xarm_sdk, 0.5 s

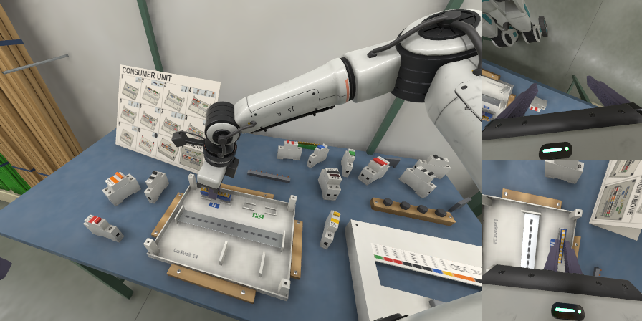R 507 -60 41, 23 10 -97, 82 -55 14, 13. L 360 354 163, 0 0 -100, 0 100 0, 128. Base. Camera 150 -25 472, 71 -23 -67, -30 -95 0
right.set_servo_cartesian([506.8, -60.0, 41.1, 171.8, -12.2, 58.1])
right.set_gripper_position(85)
left.set_servo_cartesian([359.8, 353.7, 163.1, 180.0, 0.0, -180.0])
left.set_gripper_position(850)
base.move(0.0, 0.0, 0.0)

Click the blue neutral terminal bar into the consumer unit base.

right.set_servo_cartesian([505.0, -60.7, 34.8, 172.0, -12.7, 57.6])
right.set_gripper_position(0)
left.set_servo_cartesian([359.7, 353.7, 163.1, 180.0, 0.0, -180.0])
